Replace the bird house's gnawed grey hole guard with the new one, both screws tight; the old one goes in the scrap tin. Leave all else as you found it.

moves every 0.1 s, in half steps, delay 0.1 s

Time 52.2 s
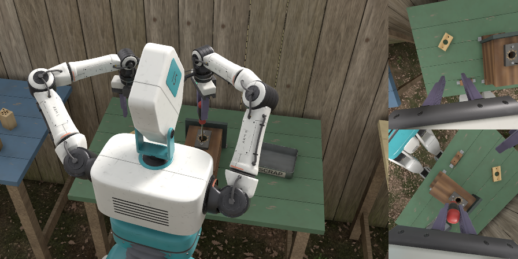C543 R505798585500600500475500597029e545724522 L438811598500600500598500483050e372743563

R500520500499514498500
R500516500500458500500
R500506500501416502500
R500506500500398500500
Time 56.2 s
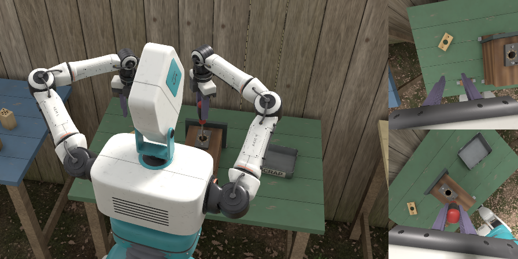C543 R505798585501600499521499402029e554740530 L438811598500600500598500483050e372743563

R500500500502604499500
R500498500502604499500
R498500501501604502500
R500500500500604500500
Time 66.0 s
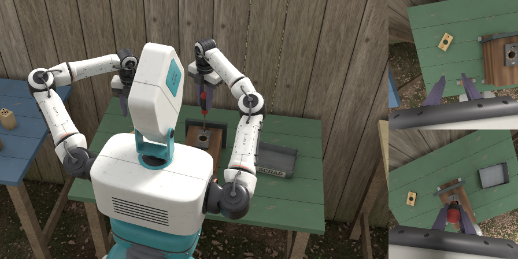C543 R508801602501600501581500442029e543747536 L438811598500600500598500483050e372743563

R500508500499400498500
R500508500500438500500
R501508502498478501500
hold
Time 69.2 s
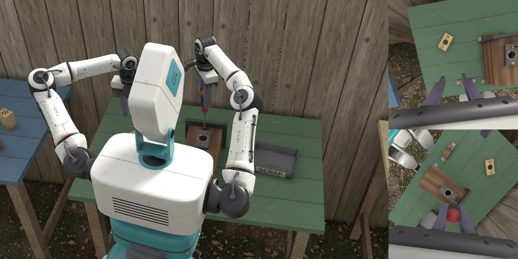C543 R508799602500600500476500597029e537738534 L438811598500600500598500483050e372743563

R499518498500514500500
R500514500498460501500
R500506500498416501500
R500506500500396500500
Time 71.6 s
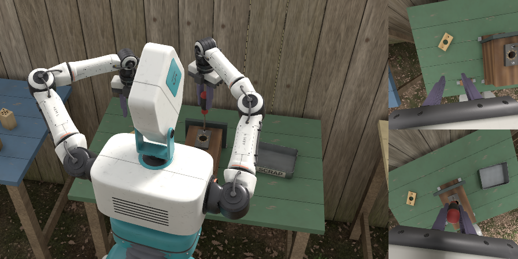C543 R508801602501600501587500450029e542748537 L438811598500600500598500483050e372743563

R500506500498400501500
R500506500500436500500
hold
hold
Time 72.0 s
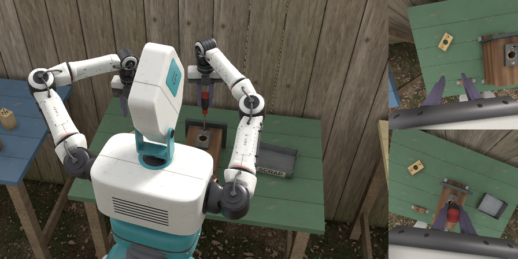C543 R508801602500600501600500505029e543748537 L438811598500600500598500483050e372743563

hold
R500494500
R500484500500506500500
R500484500500542500500
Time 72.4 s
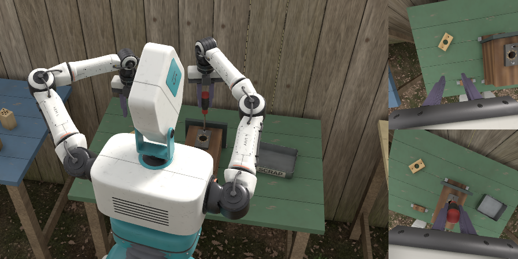C543 R508800602500600501600500503029e542748537 L438811598500600500598500483050e372743563

R498492501500582500500
R500498500500602500500
R500500500500604500500e493488498
R500500500501604502500
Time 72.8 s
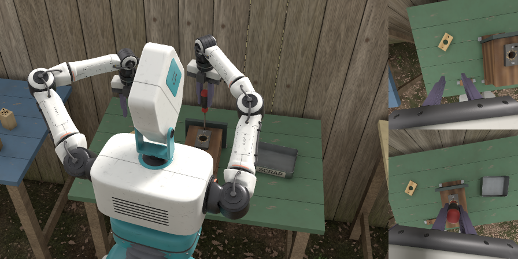C543 R508799602501600500578499438029e541746537 L438811598500600500598500483050e372743563

R500498500501604502500
R500500500500604500500
R500500500500604500500
R500500500502604499500
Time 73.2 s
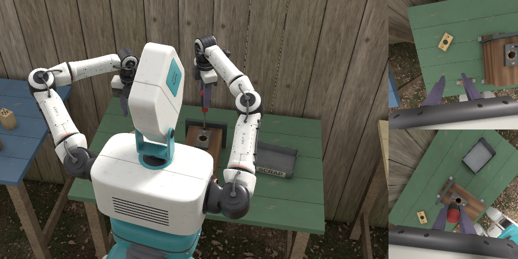C543 R508799602501600500510500401029e540745536 L438811598500600500598500483050e372743563

R500500500502604499500
R500498500501604502500
R500498500501606502500
R500500500500606500500
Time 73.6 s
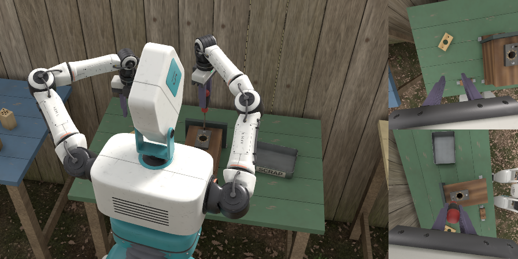C543 R508799602500600500444500417029e540744536 L438811598500600500598500483050e372743563

R500500500502604499500e494486495
R500500500502604499500
R499498498500604500500
R500500500500604500500
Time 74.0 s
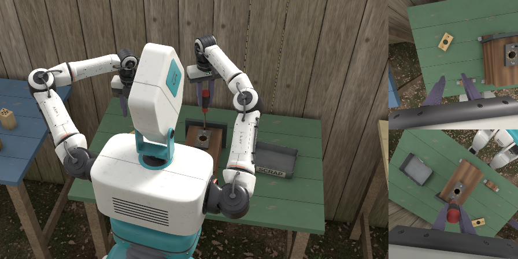C543 R508799602500600500400500493029e539741535 L438811598500600500598500483050e372743563

R500500500500604500500
R500500500503604501500
R500498500502604499500
R500498500500604500500
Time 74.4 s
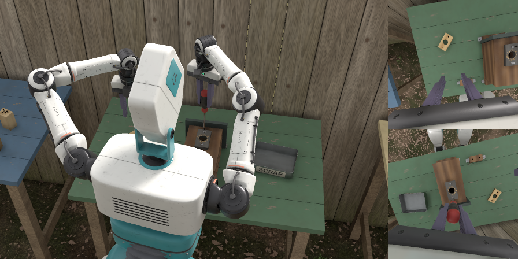C543 R508799602500600500425500567029e539740534 L438811598500600500598500483050e372743563

R498500501500604500500
R500500500500604500500e492486494
R502502499500598500500
R500510500500560500500
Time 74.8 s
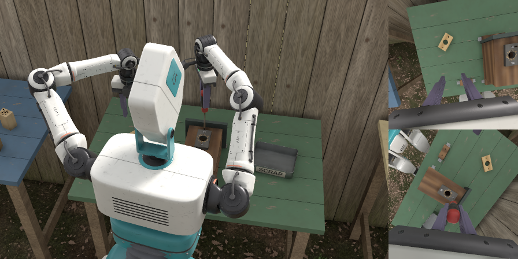C543 R508799602500600500485500599029e537738534 L438811598500600500598500483050e372743563

R500520500500514500500
R500516500500460500500
R500506500500416500500
R500506500500398500500
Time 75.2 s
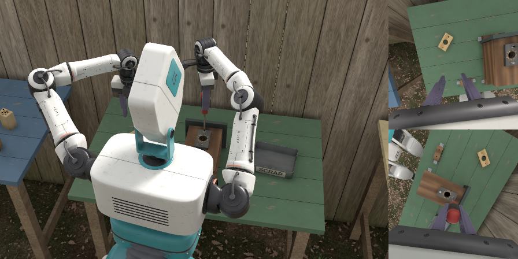C543 R508801602500600500471500596029e538739534 L438811598500600500598500483050e372743563

R500506500498394501500
R500506500498392501500
R500506500498392501500
R500506500498394501500
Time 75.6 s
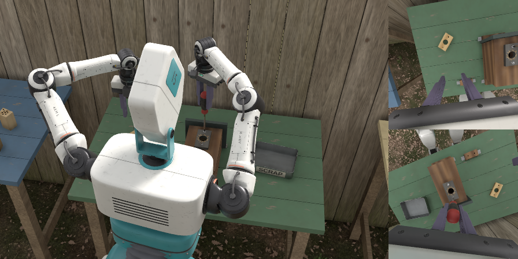C543 R508801602501600500416500554029e539741535 L438811598500600500598500483050e372743563

R500506500498394501500
R500506500498394501500
R502506499498394501500
R502506499498394501500
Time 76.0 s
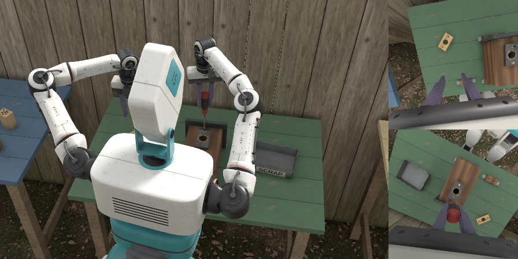C543 R508801602501600500402501478029e540743535 L438811598500600500598500483050e372743563

R500506500498392501500
R500506500498392501500e503504501
R500506500498394501500
R500506500498394501500
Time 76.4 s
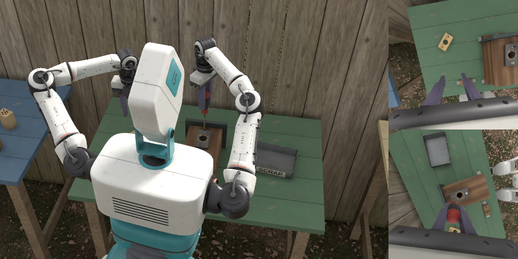C543 R508801602501600500457500410029e541744536 L438811598500600500598500483050e372743563

R500506500498394501500
R500506500498394501500
R500506500498394501500
R500506500498392501500
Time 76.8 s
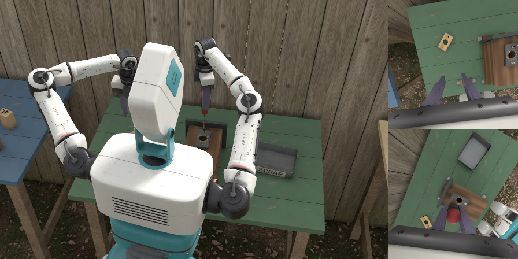C543 R508801602501600500534500406029e541746537 L438811598500600500598500483050e372743563

R500506500498392501500
R500506500500394500500
R500506500500394500500
R500506500498394501500
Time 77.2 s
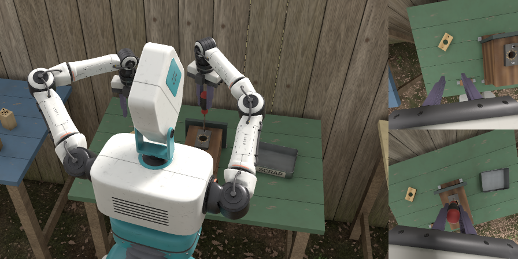C543 R508801602501600501591500459029e542748537 L438811598500600500598500483050e372743563

R501506502498400501500
R500506500500438500500
R500506500500478500500
hold
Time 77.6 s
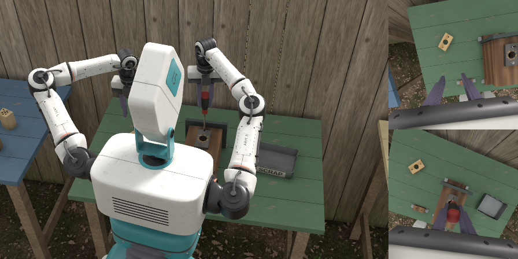C543 R508801602500600501600500505029e543749537 L438811598500600500598500483050e372743563

hold
R500494500
R500484500500506500500
R500484500500542500500
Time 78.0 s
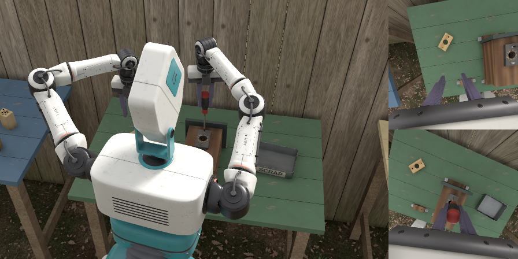C543 R508800602500600500600500503029e542748537 L438811598500600500598500483050e372743563

R500492500500584500500
R500498500500602500500e494488495
R500500500500604500500
R500498500502604499500
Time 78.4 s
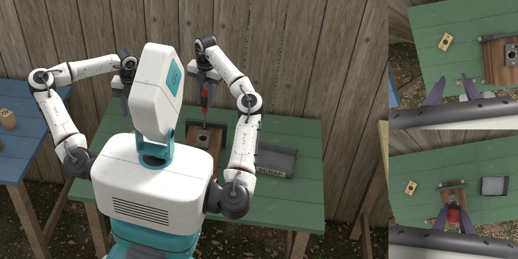C543 R508799602501600500578500438029e541746537 L438811598500600500598500483050e372743563

R500498500502604499500
R500500500501604502500
R500500500501604502500
R500500500500604500500
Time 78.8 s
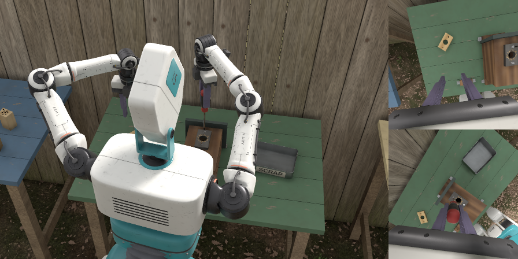C543 R508799602501600500510500400029e540745536 L438811598500600500598500483050e372743563

R500500500500604500500
R500500500502604499500
R500500500502604499500
R500498500503604501500e499486496
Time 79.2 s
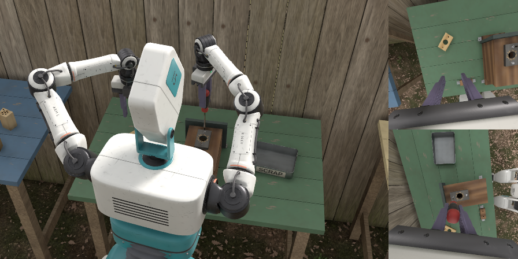C543 R508799602501600500436500423029e540744536 L438811598500600500598500483050e372743563

R500498500501604502500
R500500500500604500500
R500500500500604500500
R500500500502606499500
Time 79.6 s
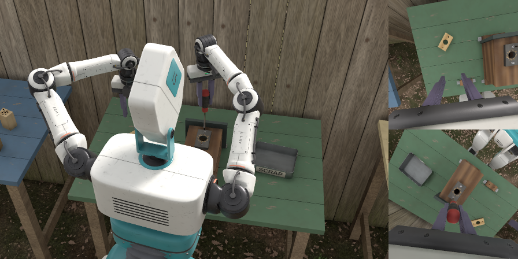C543 R508799602500600500400500493029e539742535 L438811598500600500598500483050e372743563

R499500498502606499500
R500500500500604500500
R500498500501604502500
R500498500500604500500
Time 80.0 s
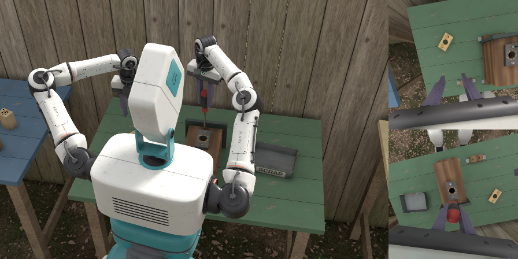C543 R508799602500600500425500567029e539740534 L438811598500600500598500483050e372743563

R500498500500604500500e492486494
R498500501500604500500
R500502500502598499500
R502512499500560500500
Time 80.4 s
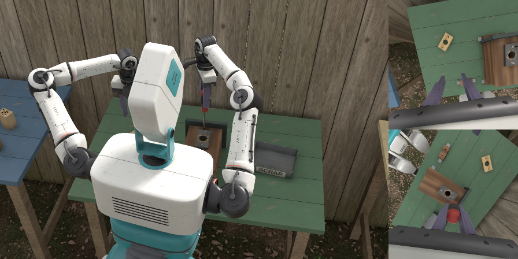C543 R508799602500600500494500600029e537738534 L438811598500600500598500483050e372743563

R500520500500512500500
R500516500500458500500
R500506500500416500500
R500506500498398501500
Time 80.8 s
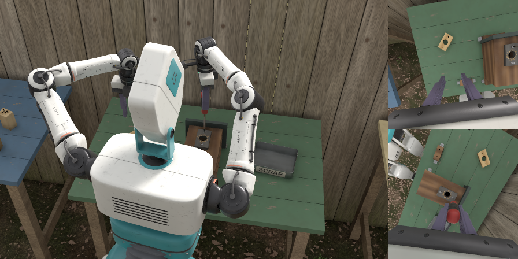C543 R508801602500600500470500596029e539739534 L438811598500600500598500483050e372743563

R500506500498396501500
R500506500498394501500
R500506500500392500500
R500506500498394501500
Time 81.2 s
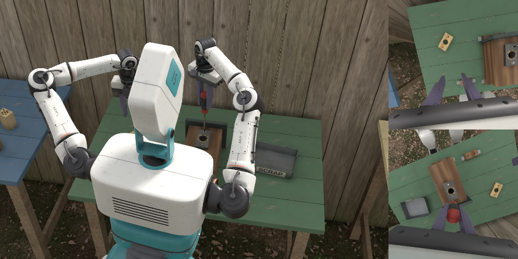C543 R508801602500600500411500546029e540741535 L438811598500600500598500483050e372743563

R500506500498394501500
R500506500498394501500
R500506500500394500500
R500506500498394501500e502504499
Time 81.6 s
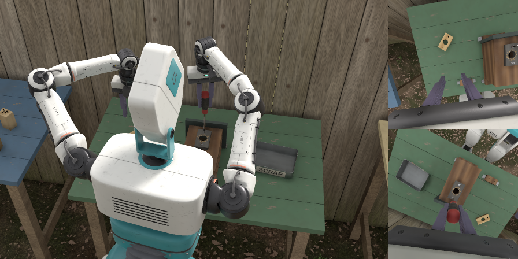C543 R508801602501600500405501468029e541744536 L438811598500600500598500483050e372743563

R500506500498394501500
R500506500497394499500
R500506500500392500500
R500506500498392501500
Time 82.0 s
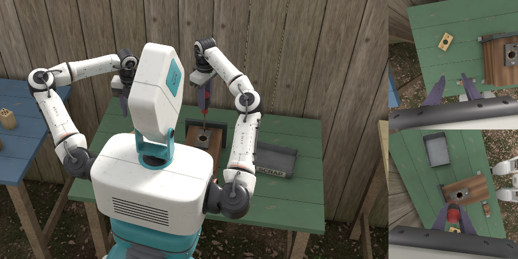C543 R508801602501600500448501415029e540744536 L438811598500600500598500483050e372743563

R500506500498394501500
R500506500497394499500
R500506500498394501500
R500506500498394501500
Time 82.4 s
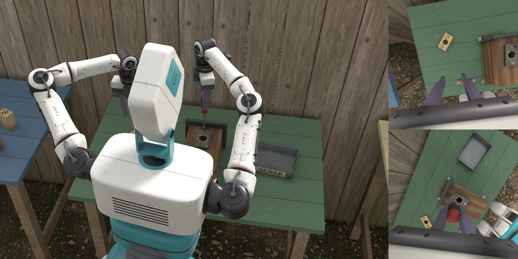C543 R508801602501600500525500403029e541746536 L438811598500600500598500483050e372743563

R500506500500394500500
R500506500500394500500
R500506500498394501500
R501506502497394499500
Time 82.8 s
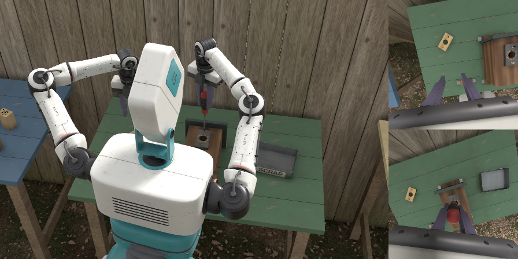C543 R508801602500600501587500450029e542748537 L438811598500600500598500483050e372743563

R500506500499400498500
R500506500500438500500
R500506500500478500500
hold
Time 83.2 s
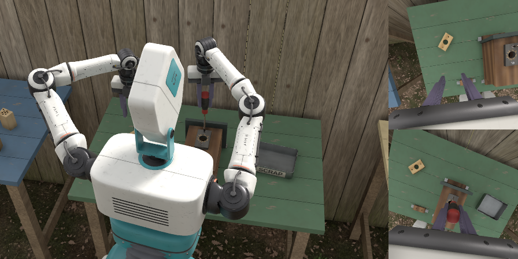C543 R508801602500600501600500505029e543749537 L438811598500600500598500483050e372743563

hold
R501494502
R501484502498506501500
R500484500500542500500
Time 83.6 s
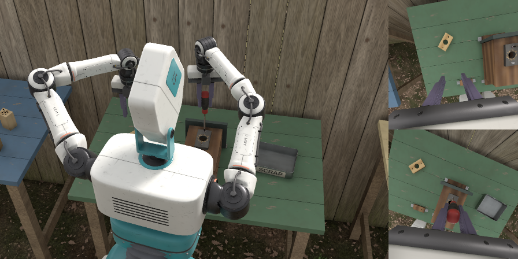C543 R508799602500600500600500503029e541748537 L438811598500600500598500483050e372743563

R499492498502582499500
R500498500502602499500e499488496
R500500500501604502500
R500500500501604502500
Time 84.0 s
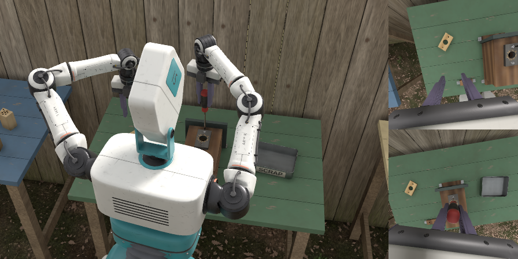C543 R508799602501600501584500446029e541747537 L438811598500600500598500483050e372743563

R502500499500604500500
R500498500500604500500
R500498500501604502500
R500500500503604501500
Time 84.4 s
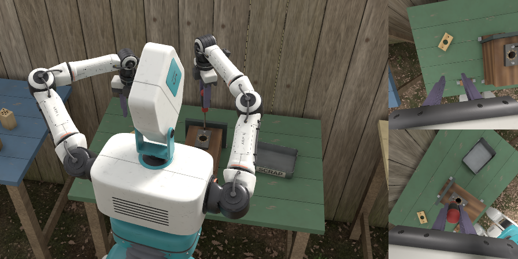C543 R508798602501600500510500401029e541745536 L438811598500600500598500483050e372743563

R500500500500604500500
R500500500500604500500e492488496
R500500500502606499500
R500498500502606499500
